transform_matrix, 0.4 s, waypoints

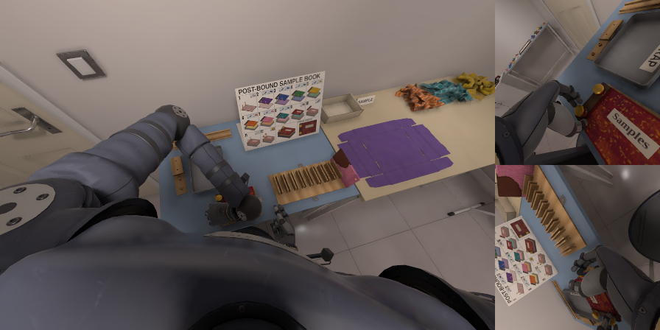R 263 -63 125, 82 58 3, 26 -33 -91, 16, tips 15 32 125, 24 62 125, 7 63 126, -9 40 66, -21 39 59. L 208 139 76, 0 0 -100, 18 -98 0, 34, tips 15 -22 124, 24 -71 125, 6 -71 125, -10 -41 63, -21 -39 59. Base. Head 13 63. Camera 111 14 735, 44 11 -89, 23 -97 0
right matrix: 0.515 0.258 0.818 0.263 -0.750 -0.325 0.575 -0.063 0.414 -0.910 0.026 0.125; gripper: 0.016; thumb: 0.015 0.032 0.125; index: 0.024 0.062 0.125; middle: 0.007 0.063 0.126; ring: -0.009 0.040 0.066; little: -0.021 0.039 0.059
left matrix: 0.984 0.179 -0.001 0.208 0.179 -0.984 -0.004 0.139 -0.002 0.003 -1.000 0.076; gripper: 0.034; thumb: 0.015 -0.022 0.124; index: 0.024 -0.071 0.125; middle: 0.006 -0.071 0.125; ring: -0.010 -0.041 0.063; little: -0.021 -0.039 0.059
base: 0.000 0.000 0.000
head: 0.234 1.100

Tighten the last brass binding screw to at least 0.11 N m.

right matrix: 0.515 0.258 0.818 0.263 -0.750 -0.326 0.575 -0.062 0.415 -0.910 0.025 0.125; middle: 0.006 0.063 0.125
left matrix: 0.504 0.864 0.001 0.208 0.864 -0.504 -0.001 0.140 0.000 0.001 -1.000 0.076; middle: 0.006 -0.072 0.125; ring: -0.010 -0.041 0.065; little: -0.021 -0.039 0.060
